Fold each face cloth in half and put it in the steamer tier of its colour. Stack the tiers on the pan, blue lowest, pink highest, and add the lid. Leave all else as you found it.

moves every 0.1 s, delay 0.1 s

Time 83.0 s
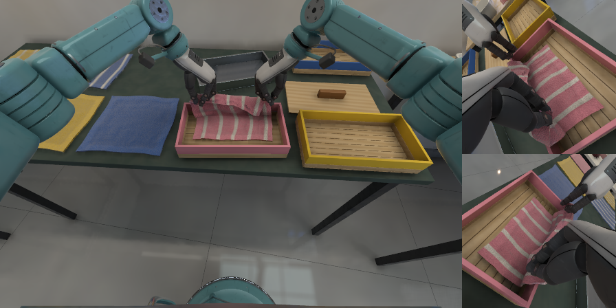C554 R528595362517598500402517505000t512546623i521545624m504551625e578546302 L477594362483599500401483498000t515461625i522448626m504446624e424547305 E500555

R499516480t506517492i498491495m501493496 L498516481
R499515479t504512494i499495497m500495497 L499515479
R498514480t503505497i501498499m500497498 L498515480
R499513481499500500500t504498500i504503502m500499500e514505494 L498514482
R499512483t504508496i501495498m501495498 L499512484
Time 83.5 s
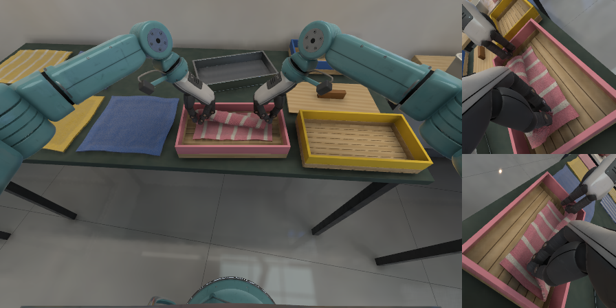C554 R528602351517598500402517505000t512546622i522547624m503553625e588551298 L476602352483598501402483498000t515462625i522448626m504446624e414553301 E500555

R499510484t505519491i498487494m501492496 L500511485
R499509486t506524488i497483491m501489494 L500509487
R500507489t505521490i499490494m501491495 L499507489
R500505493t505512495i502495497m501494497 L499504494
Rt504504499i504501501m501497499 L500502498
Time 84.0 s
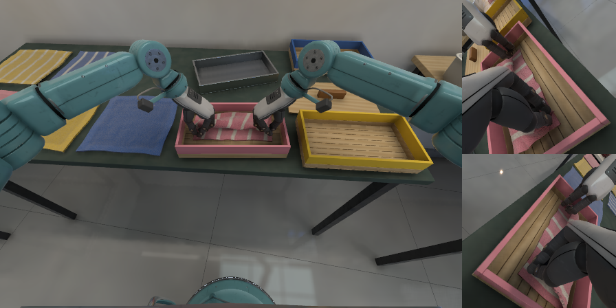C554 R527607344517599499402517505000t509547621i518544623m503553626e592553295 L476606346483599501402483498000t515462625i522448626m504446624e410556299 E500555

Rt504496501i505505503m500499500
hold
R500499500 L500499500
R500494499t501493501i502507502m499503500 L499494500e499494501
R500489498t501485502i502516503m500510500 L499489500e498491501
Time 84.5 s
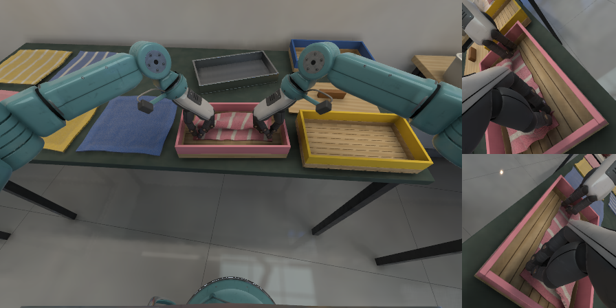C554 R527606344517599499402517505000t512545621i523547624m503554626e592553295 L476606346483599500402483498000t515462625i522448626m504446624e409555299 E500555

R500485497t501480502i503518503m500512501 L498485500
R499484496t501484501i500519501m501513500 L498483500
R499483496501500502500 L497482501499500498500
R500482497501500504500t501497500i499506498m501504499 L496483501499500496500
R500483498500500506500i499503498 L496483501500500494500
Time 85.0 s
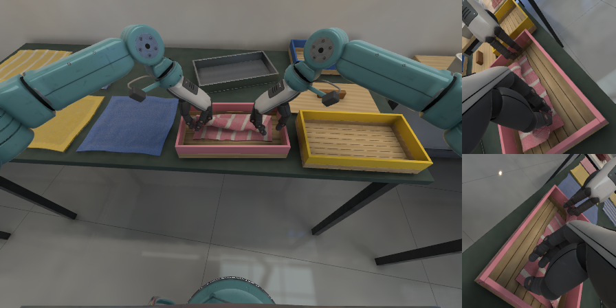C554 R527597342514599500401514506028t513525623i524567627m503569626e595550295 L475597346486599500401486498000t515461625i522448626m504446624e408552299 E500555

R500484498499500507500t501501501i498501499 L496484501500500493500
R500486498500500507500t501501501m500499500 L496486501500500493500
R500488498500499507500 L496488501500500494500
R500490499500500506500 L496490501500500494500
R500493500500500504500t501501500i499499499m500499499 L497493501500500495500
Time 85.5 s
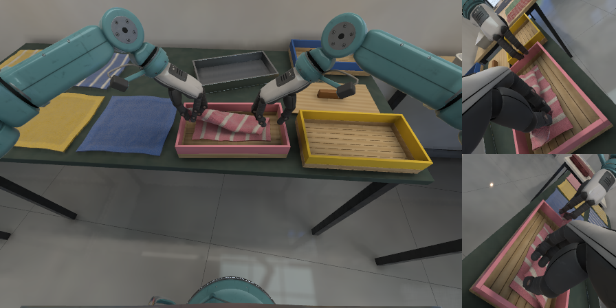C554 R526591342503600500400503505027t514526624i522568626m504568626e598550293 L473591347496600500400496498000t515461625i522448626m504446624e404551297 E500555

R500496500500500503500 L498496501
R500499500
hold
hold
R500500500500503500500t500497500i500503500m500504500
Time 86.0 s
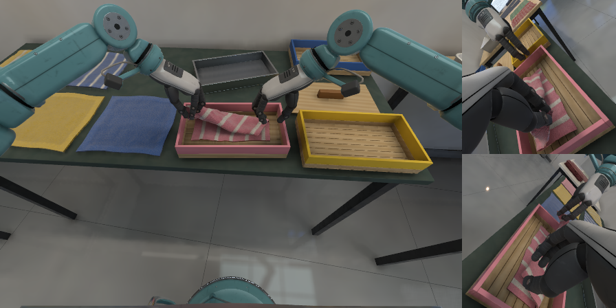C554 R526589342500600501400500505025t515526624i521567625m504567625e599550292 L473589347500600500400500498000t515461625i522448626m504446624e403552297 E500555

R500500500500506500500
R500500500500508500500m500503500
R499500500500509500500e506496497
R499501500500509500500
R500500500500510500500
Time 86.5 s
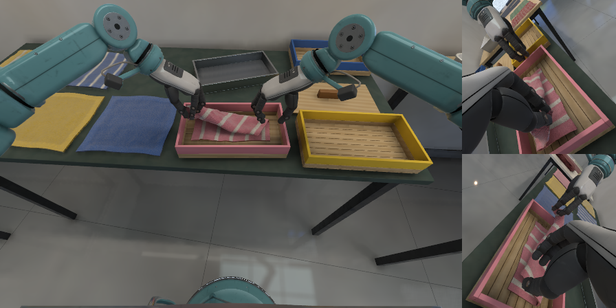C554 R526589342500600500402500519031t514524624i521570625m504570625e601549291 L473589347500600500400500498000t515461625i522448626m504446624e403552297 E500555

R500500500500511500500
R499500501501512501500
R498501501501513501500
R499501501500513501500
R498501501500513500500
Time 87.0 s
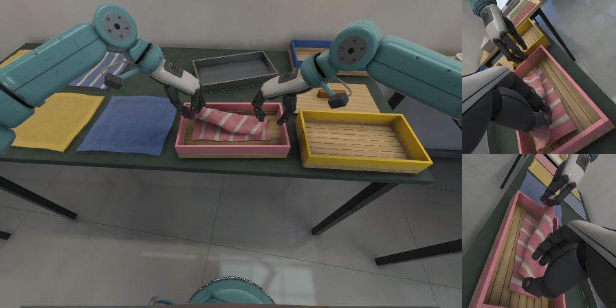C554 R525590342499600501409499541032t514523624i521570625m504570625e604549289 L473589347500600500400500498000t515461625i522448626m504446624e403552297 E500555

R498501501501514500500
R498501501501515501500
R498501501500515501500
R497502502500515500500
R496502502500515500500e498497502
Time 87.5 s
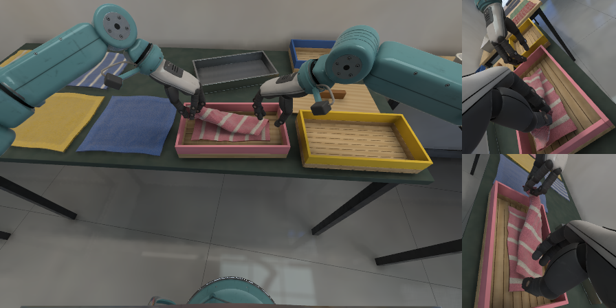C554 R524590343499600502423498563032t514523624i521570625m504570625e604549288 L473589347500600500400500498000t515461625i522448626m504446624e403552297 E500555

R497502502501515500500
R497503502501515501500
R496504502500515501500
R496503502500515501500
R496503503501515500500
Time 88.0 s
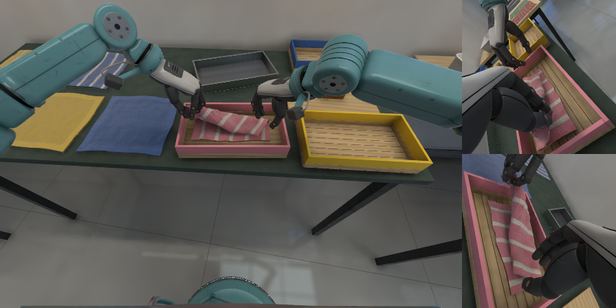C554 R522592344499600503443497582032t514523624i521570625m504570625e602550290 L473589347500600500400500498000t515461625i522448626m504446624e403552297 E500555

R496503503501515500500
R496504503500514500500
R496504503500514500500
R496505502500514500500
R496505502501513501500
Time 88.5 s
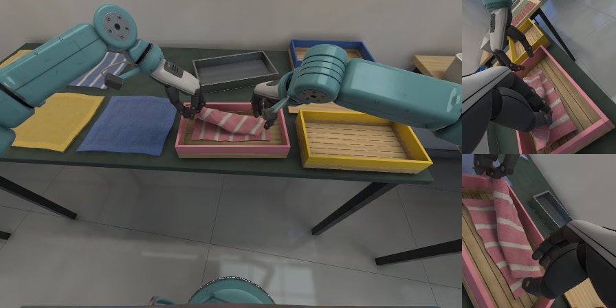C554 R520594346499600504467496594032t514523624i521570625m504570625e597552293 L473589347500600500400500498000t515461625i522448626m504446624e403552297 E500555

R496504503501513501500
R497504503500512500500e489501506
R496507503501511500500e489501506
R496510503502511500500
R496515503502510500500
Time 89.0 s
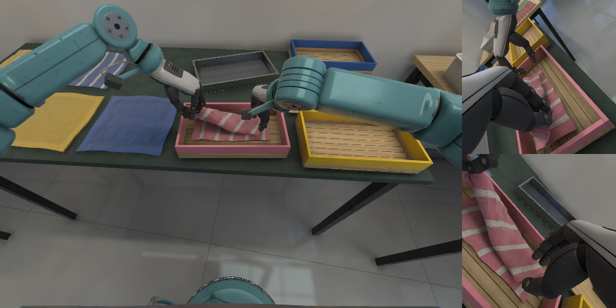C554 R518597347499600506488494599032t514523624i521570625m504570625e591554295 L473589347500600500400500498000t515461625i522448626m504446624e403552297 E500555

R496519503501509500500
R496520503501508500500
R496517503502507500500
R498510501501504500500
R499503500
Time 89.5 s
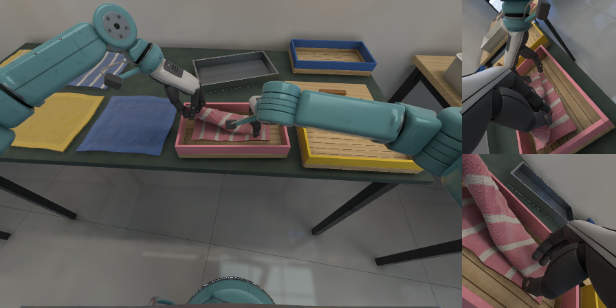C554 R517606349500600508501492600032t514523624i521570625m504570625e586559296 L473589347500600500400500498000t515461625i522448626m504446624e403552297 E500555

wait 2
R500501500
hold
R500502501
R500503501
R500503500
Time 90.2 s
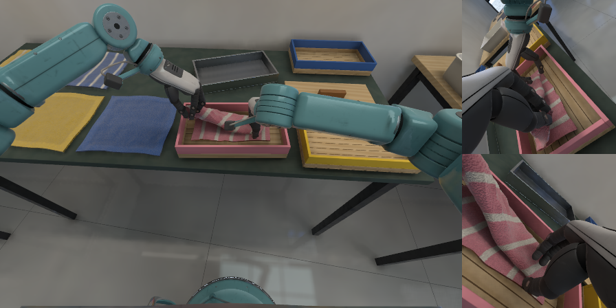C554 R517606349500600508502492600032t514523624i521570625m504570625e586560296 L473589347500600500400500498000t515461625i522448626m504446624e403552297 E500555

R500503500
R500502500
R500502500
hold
R500501500
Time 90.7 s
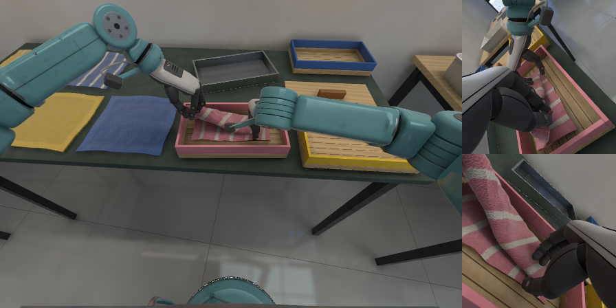C554 R517608349500600508501492600032t514523624i521570625m504570625e586560296 L473589347500600500400500498000t515461625i522448626m504446624e403552297 E500555

R500501500
R500502500
hold
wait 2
Rt501505500i500497500m500496500
hold
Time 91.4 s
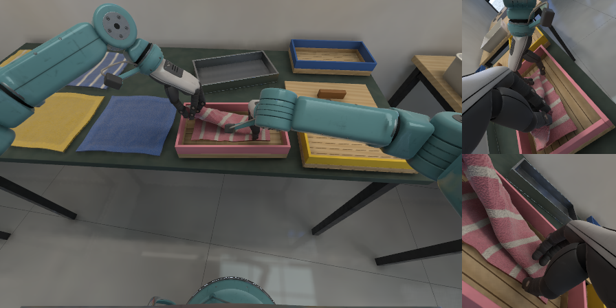C554 R517608349500600508501492600031t514524624i521570625m504570625e586561296 L473589347500600500400500498000t515461625i522448626m504446624e403552297 E500555

Rm500496500
Rt500504500i500497500m500496500
Rt500503500m500496500
Rt500503500i500497500m500496500
Rt500503500i500497500m500495500
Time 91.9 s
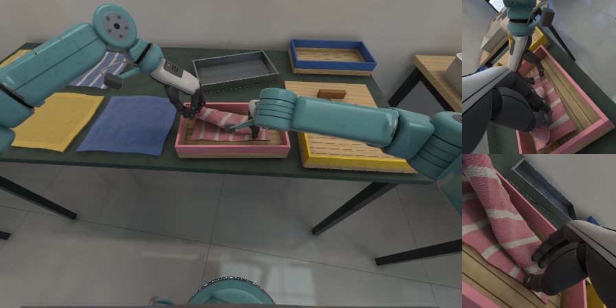C554 R517608349500600508501492600020t515530624i521566625m504565625e586561296 L473589347500600500400500498000t515461625i522448626m504446624e403552297 E500555

R500501500t500503500m500495500
R500502500t500503500i500497500m500495500
R500502500t500504500i500497500m500495500
R500502500i500497501m500495500
Rt499504500i500497501m500494500
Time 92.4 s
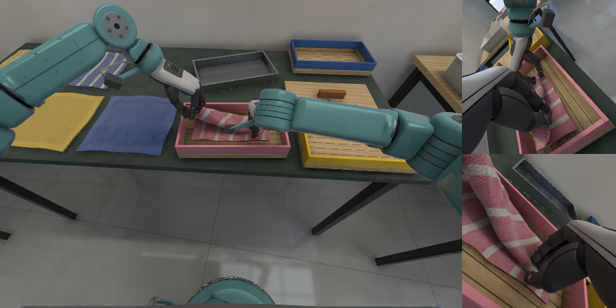C554 R517609349500600508501492600011t516534624i521562625m504558626e586561296 L473589347500600500400500498000t515461625i522448626m504446624e403552297 E500555

R500502500t499505500i500496500m500494499
Ri500494500m500493499
R500502500t499505500i500494500m501493499
R500502500t500506499i500493499m501494499
Rt500503499i500492499m501494499
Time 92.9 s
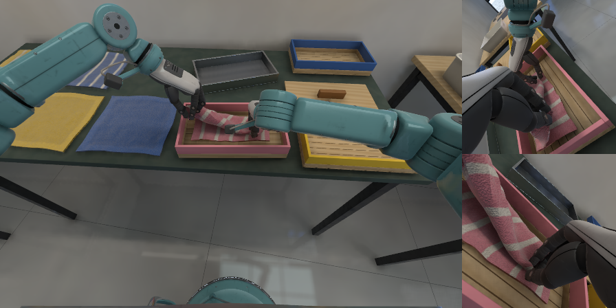C554 R517609349500600508502492600004t515536625i521557627m504552627e586561296 L473589347500600500400500498000t515461625i522448626m504446624e403552297 E500555

R500503500t500507498i500494498m500496498
Rt501515496i500490497m500494497
Rt502523492i499487494m500492495
Rt502525491i499486494
Rm501492496
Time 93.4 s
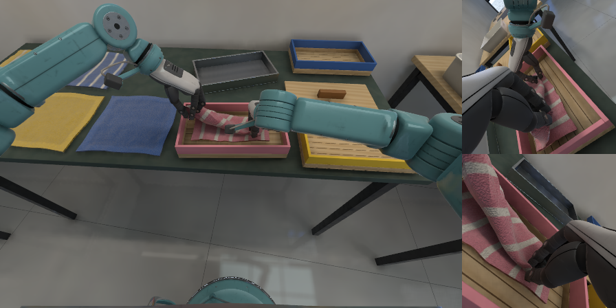C554 R517609349500600508502492600001t515536626i521554626m503550626e586561296 L473589347500600500400500498000t515461625i522448626m504446624e403552297 E500555

hold
hold
hold
hold
hold
hold
R500503500
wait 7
R500496500
R500492499
R501487499
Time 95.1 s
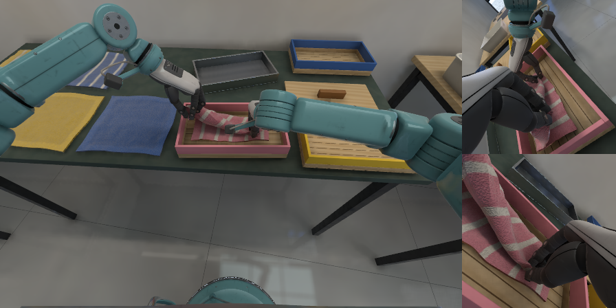C554 R517608349500600508501492600001t516536626i521553626m504550626e586561296 L473589347500600500400500498000t515461625i522448626m504446624e403552297 E500555

R501483498
R502481498
R502480499
R502479500498500500500
R503480500496500500500
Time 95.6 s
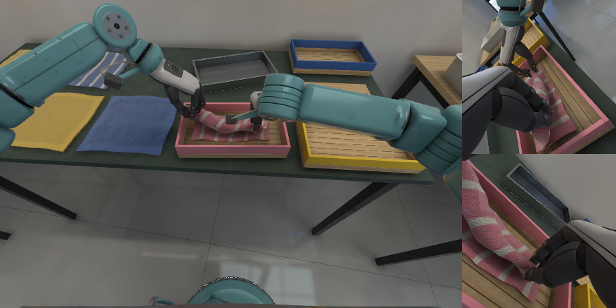C554 R518599348500600508502492600001t516536626i521553626m504550626e587556297 L473589347500600500400500498000t515461625i522448626m504446624e403552297 E500555

R503481500496500500500
R503482500496500500500e501486503
R503484499496500500500
R503487499497500500500
hold
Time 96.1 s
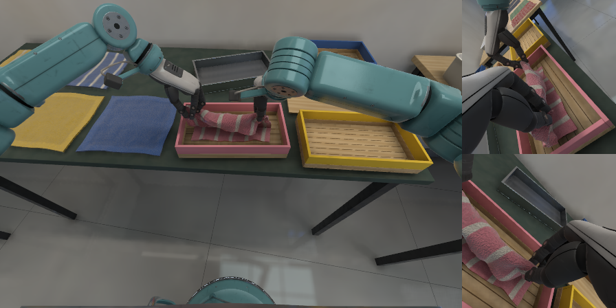C554 R519590348500600501502499600001t516536626i521553626m504550626e588551298 L473589347500600500400500498000t515461625i522448626m504446624e403552297 E500555

R500498501
hold
R500500500
hold
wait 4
R503497500 L500502499
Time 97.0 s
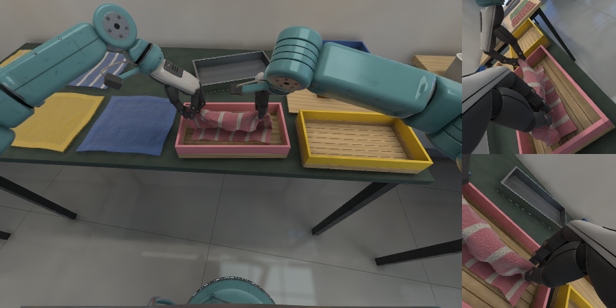C554 R519589348500600500501500600001t516536626i521553626m504550626e588551298 L473589347500600500400500498000t515461625i522448626m504446624e403552297 E500555

R506495500 L501504499
R508493500 L501506498
R509492500 L501507498
R510491500 L500507498
R511491500 L500507498
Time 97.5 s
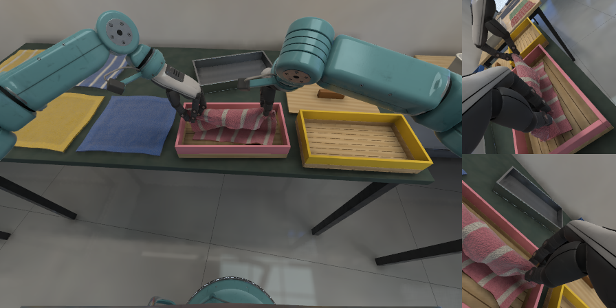C554 R524585348500600500501500600001t516536626i521553626m504550626e591549297 L473592346500600500400500498000t515461625i522448626m504446624e403553296 E500555

R511491501 L501507497
R509491501 L501507497
R508492500 L500506498
R507494500m501492496 L500505499
R505497500
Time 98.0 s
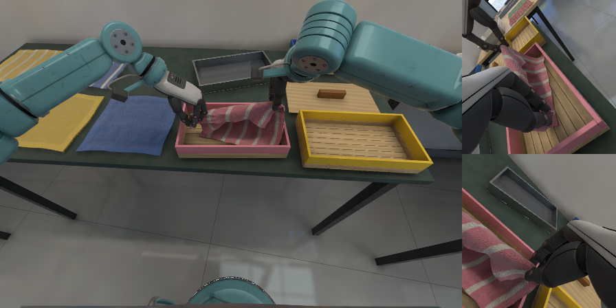C554 R528581348500600500501500600001t516536626i522553626m504550626e595547295 L473595345500600500400500498000t515461625i522448626m504445624e402555295 E500555

hold
hold
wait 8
R500497499 L500493500
R499494498 L501485500
R498492497 L501478500500500499500
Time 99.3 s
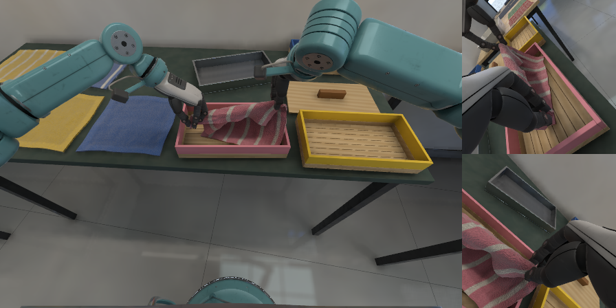C554 R528580347500600500501500600001t516536626i522553626m504550626e595546295 L474593345500600500400500498000t515461625i522448626m504445624e402554296 E500555

R497491496 L501476500
R497490495 L501473500
R497490495499501500500 L502471499
R497490494 L501469498
R497490493500500500500 L501468498e501482503
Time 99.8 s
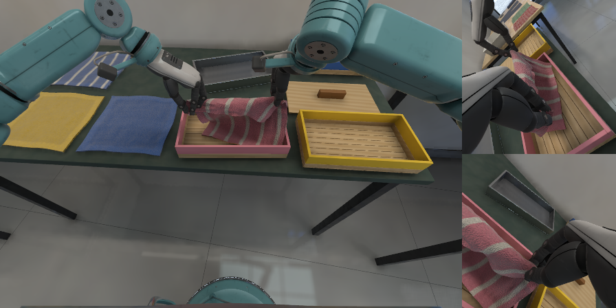C554 R527575345500600500503500600001t516536626i522553626m504550626e593544296 L474580344501600500400501498000t515461625i522448626m504446624e403548297 E500555

R498489492 L501468497e501481503
R499490492 L501468496
R499491492 L501470494
R498492492 L500471492
R499492491 L500473491
